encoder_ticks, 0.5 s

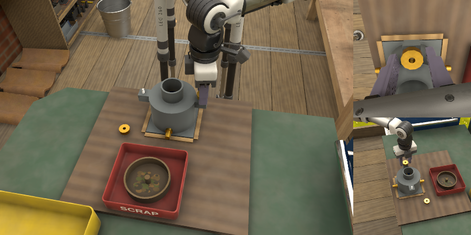R joints -63 111 78 112 66 93 -147, 670 18 128, 1 0 -100, 100 8 1, 38. Torso joints 500. Camera 1198 7 665, -64 -7 -77, -7 100 -3
1332,3314,2931,3320,2798,3102,379,38,500

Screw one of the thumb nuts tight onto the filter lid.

1328,3330,2942,3319,2784,3086,168,18,501
